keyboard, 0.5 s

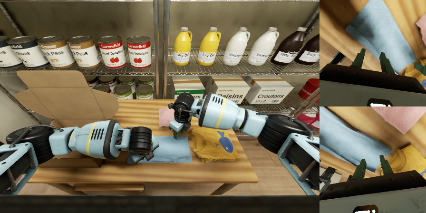R 99 545 360, 1 100 -3, 71 1 70, 40. L -60 553 259, 0 97 24, 81 -15 57, 43. Base. Head 0 44. Camera 1439, 0 69 72, 100 0 0

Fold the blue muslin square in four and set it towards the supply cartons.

R> a54 f8 w15 k4 e18 l2 L> d36 f7 s1 i1 e14 j4
